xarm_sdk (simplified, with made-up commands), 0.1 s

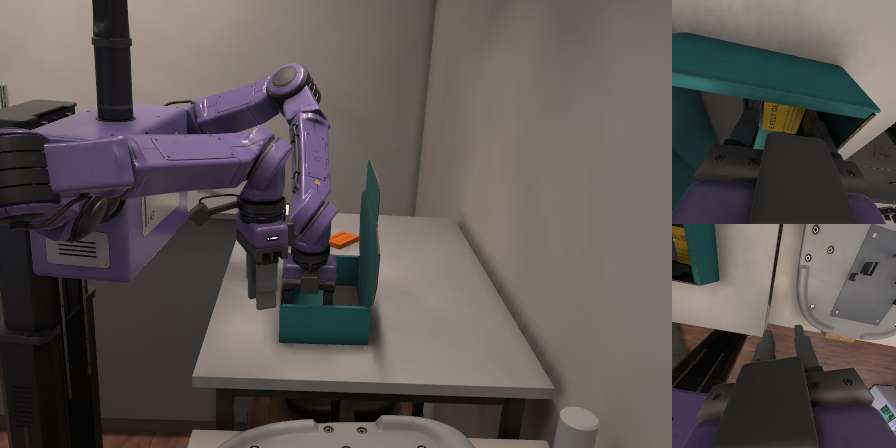R 369 -251 167, 2 0 -100, 50 -87 2, 30. L 413 -21 24, -2 17 -99, -99 -14 0, 61. Base. Camera 540 -1148 603, -7 94 -33, 99 9 6
right.set_servo_cartesian([368.7, -251.1, 167.4, 179.1, -1.0, 29.9])
right.set_gripper_position(274)
left.set_servo_cartesian([412.6, -21.3, 24.3, -179.9, 9.8, -81.9])
left.set_gripper_position(550)
base.move(0.0, 0.0, 0.0)

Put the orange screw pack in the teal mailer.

right.set_servo_cartesian([368.5, -250.9, 167.6, 179.0, -1.0, 29.9])
left.set_servo_cartesian([412.9, -21.4, 71.5, -179.9, 9.8, -81.9])
base.move(0.1, 0.0, 0.0)
